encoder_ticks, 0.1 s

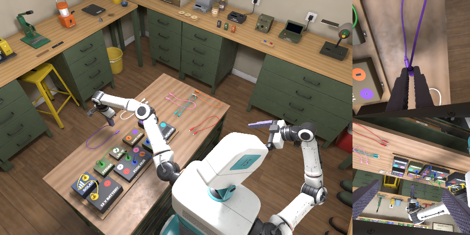R joints 85 20 -33 94 111 -96 -17, 382 21 381, -15 77 -62, -98 -19 0, 128. L joints 121 52 91 53 65 83 75, 179 794 104, 11 0 -99, 3 100 0, 11. Torso joints 359. Base. Camera -359 -79 1325, 52 36 -77, 58 -81 1
3015,2272,1669,3123,3313,951,1859,128,3428,2640,3080,2650,2790,2993,2901,11,359,0,0,2048

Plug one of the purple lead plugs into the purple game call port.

3014,2273,1670,3124,3314,951,1859,128,3358,2511,3068,2723,2726,3007,2891,0,359,0,0,2048
